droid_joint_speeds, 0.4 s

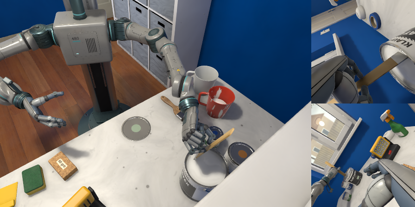R joints 83 66 100 107 132 23 -134, 585 -69 235, -4 100 0, 97 4 -25, 93, tips 15 -10 122, 21 103 119, 5 105 123, -13 105 120, -28 102 98. L joints 109 34 63 39 -73 -21 -66, 855 399 252, 73 62 -29, -63 77 5, 3, tips 17 -30 104, 18 -64 105, 7 -33 70, -7 -29 64, -17 -31 57. Torso joints 621. Camera 1125 161 815, -64 15 -75, 20 98 2

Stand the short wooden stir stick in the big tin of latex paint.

[0.00, 0.00, 0.00, 0.00, 0.00, 0.00, 0.00, 0.00, 0.000, 0.000, 0.000, 0.000, 0.000, 0.000, 0.000, 0.000, 0.000, 0.000, 0.000, 0.000, 0.000, 0.000, 0.000, -0.10, 0.00, -0.04, 0.04, -0.27, 0.06, 0.30, 1.00, 0.000, 0.000, 0.000, 0.000, 0.000, 0.000, 0.000, 0.000, 0.000, 0.000, 0.000, 0.000, 0.000, 0.000, 0.000, 0.000]
